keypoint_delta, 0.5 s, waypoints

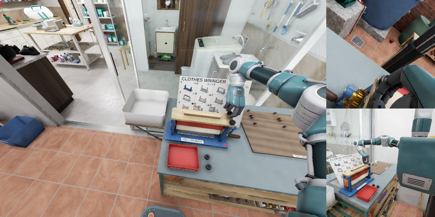R 343 432 385, -1 100 0, -16 0 -99, 20, tips 14 27 125, 24 61 125, 6 64 126, -10 42 56, -22 42 51. Base. Camera 634, 0 72 69, 100 0 0

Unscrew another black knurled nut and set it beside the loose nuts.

R500499501541501479461500521t501497500i499508500m500506500r500498506l500498505 B500500500
